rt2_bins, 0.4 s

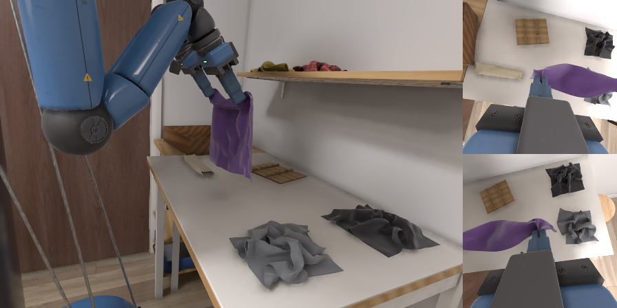R 424 -98 308, 60 -1 -80, -1 -100 0, 3. L 425 104 307, 60 0 -80, 0 -100 0, 3. Base. Camera 132 -685 336, 43 87 -25, 90 -42 8

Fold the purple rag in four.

0 124 128 123 128 132 128 255 123 128 123 128 130 128 252 128 128 128
